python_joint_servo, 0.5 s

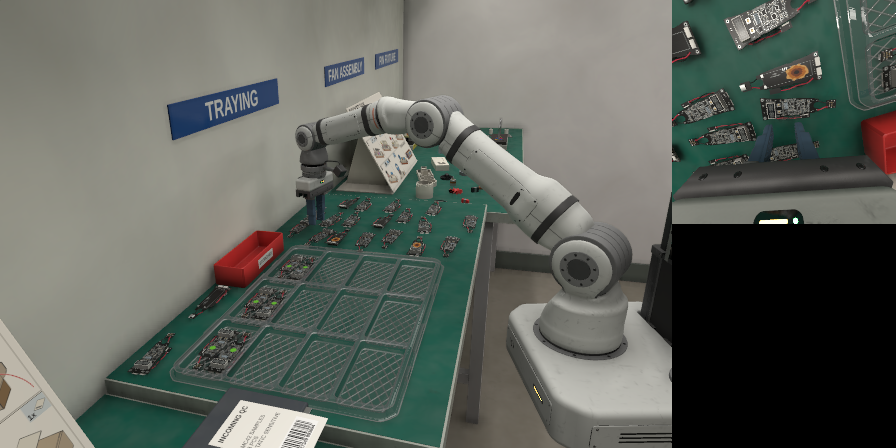R joints 41 52 55 0 73 -10, 587 -464 922, 0 1 -100, 52 86 0, 30. Torso joints 430. Base. Camera 489 874 1410, 3 -93 -35, -100 -2 -3
arm.servo_j([0.723, 0.905, 0.963, 0.003, 1.279, -0.182])
arm.gripper.move(0.030)
torso.move(0.430)
base.move(0.000, 0.000, 0.000)

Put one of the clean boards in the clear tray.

arm.servo_j([0.755, 0.839, 1.089, 0.003, 1.218, -0.206])
